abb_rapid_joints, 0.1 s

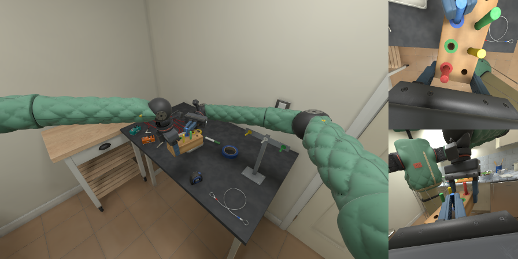R joints 81 33 -96 77 -7 102 77, 745 -73 346, -84 54 3, 54 84 1, 9. L joints 96 34 -100 116 -93 72 -161, 684 2 295, 8 -15 -99, -89 -46 0, 70. Torso joints 891. Camera 156 -14 767, 81 -12 -58, -15 -99 0
T_ROB_R: MoveAbsJ [80.6,33.0,-95.7,77.4,-6.6,101.7,77.1], vmax, fine, tool0;
T_ROB_R: g_MoveTo 8.6;
T_ROB_L: MoveAbsJ [95.5,34.2,-100.1,115.6,-92.9,72.2,-160.7], vmax, fine, tool0;
T_ROB_L: g_MoveTo 69.8;
Set_torso [891.1];

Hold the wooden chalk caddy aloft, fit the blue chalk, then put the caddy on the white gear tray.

T_ROB_R: MoveAbsJ [80.6,33.0,-95.7,77.3,-6.6,101.7,77.1], vmax, fine, tool0;
T_ROB_R: g_MoveTo 25.1;
T_ROB_L: MoveAbsJ [95.5,34.4,-100.0,115.7,-93.0,71.9,-160.7], vmax, fine, tool0;
T_ROB_L: g_MoveTo 56.0;
